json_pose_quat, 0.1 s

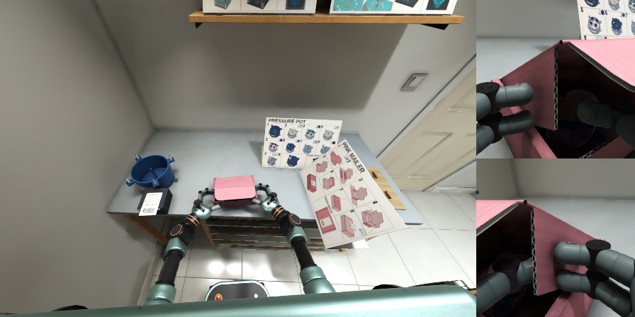R 547 -105 892, 83 55 -7, 55 -83 -7, 4, tips 0 -13 131, 12 7 131, -12 8 131. L 527 80 894, 83 -56 -9, -55 -83 7, 32, tips 0 25 130, 12 -24 130, -12 -24 130. Base. Head -3 48. Camera 131 -5 1581, 67 -3 -74, -5 -100 0
{"right": {"position": [0.547, -0.105, 0.892], "rotation": [0.219, -0.709, -0.186, -0.644], "gripper": 0.004, "thumb": [0.000, -0.013, 0.131], "index": [0.012, 0.007, 0.131], "middle": [-0.012, 0.008, 0.131]}, "left": {"position": [0.527, 0.080, 0.894], "rotation": [0.220, 0.712, -0.190, 0.639], "gripper": 0.032, "thumb": [0.000, 0.025, 0.130], "index": [0.012, -0.024, 0.130], "middle": [-0.012, -0.024, 0.130]}, "base": [0.000, 0.000, 0.000], "head": [-0.051, 0.839]}

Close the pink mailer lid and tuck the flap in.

{"right": {"position": [0.547, -0.105, 0.891], "rotation": [0.220, -0.709, -0.187, -0.644], "gripper": 0.000, "thumb": [0.000, -0.008, 0.127], "index": [0.012, 0.005, 0.131], "middle": [-0.012, 0.006, 0.131]}, "left": {"position": [0.501, 0.090, 0.895], "rotation": [0.217, 0.710, -0.195, 0.641], "index": [0.012, -0.025, 0.131]}}
